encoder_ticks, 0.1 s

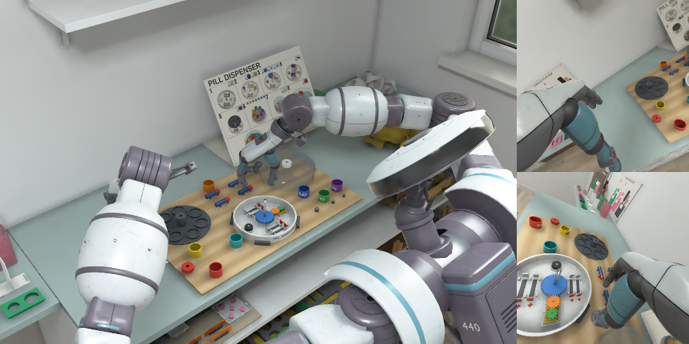R joints 123 49 -85 104 89 -56 -1, 772 -100 78, -1 0 -100, 56 83 -1, 37, tips 21 18 153, 21 97 155, 9 54 93. L joints 125 81 -58 125 82 -88 43, 613 383 287, 0 0 -100, -100 0 0, 119, tips 22 14 152, 30 -130 154, 6 -130 154. Torso joints 272. Base. Camera -297 808 1147, 61 -52 -59, -65 -76 0
3445,2600,1083,3227,3060,1407,2039,37,21,18,153,21,97,155,9,54,93,3473,2966,1384,3471,2977,1043,2537,119,22,14,152,30,-130,154,6,-130,154,272,0,0,2048

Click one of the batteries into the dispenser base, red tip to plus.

3415,2553,1121,3114,3202,1359,1748,37,21,19,153,22,96,155,9,54,93,3473,2966,1384,3471,2978,1044,2536,119,22,14,152,30,-130,154,6,-130,154,272,0,0,2048
